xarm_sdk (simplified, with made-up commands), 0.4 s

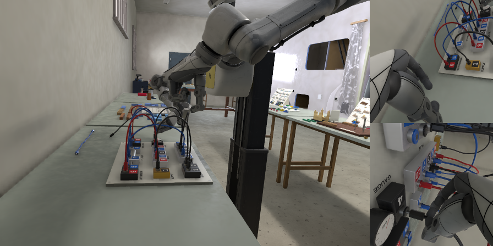R 373 -83 94, 89 5 -46, -4 100 4, 0, tips 18 43 122, 20 57 125, 7 49 67, -11 47 59. L 312 540 304, 0 0 -100, -71 70 0, 12, tips 16 -30 122, 18 -71 124, 7 -47 80, -11 -43 71. Base. Camera 418 1174 400, -16 -97 -20, -99 15 5
right.set_servo_cartesian([373.3, -82.8, 93.5, 174.7, 62.5, 177.3])
right.set_gripper_position(0)
right.move_thumb(18.4, 43.2, 122.3)
right.move_index(20.2, 57.1, 125.3)
right.move_middle(7.3, 49.0, 67.1)
right.move_ring(-11.2, 47.3, 59.5)
left.set_servo_cartesian([311.8, 539.6, 303.8, -179.8, -0.1, -134.8])
left.set_gripper_position(102)
left.move_thumb(16.4, -30.4, 122.2)
left.move_index(17.7, -71.1, 123.7)
left.move_middle(6.8, -47.0, 79.9)
left.move_ring(-10.8, -43.1, 71.1)
base.move(0.0, 0.0, 0.0)

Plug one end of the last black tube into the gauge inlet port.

right.set_servo_cartesian([373.1, -82.9, 81.7, 174.7, 62.5, 177.3])
right.set_gripper_position(5)
right.move_thumb(20.4, 59.1, 115.1)
right.move_index(23.2, 38.0, 113.2)
right.move_middle(7.2, 48.5, 66.8)
right.move_ring(-11.2, 47.2, 60.5)
left.set_servo_cartesian([311.9, 539.6, 303.8, -179.9, 0.0, -134.8])
left.set_gripper_position(103)
left.move_thumb(16.9, -30.3, 121.8)
left.move_index(17.5, -71.4, 123.5)
left.move_middle(6.8, -47.1, 80.2)
left.move_ring(-10.8, -43.5, 70.6)
base.move(-0.1, 0.0, 0.0)
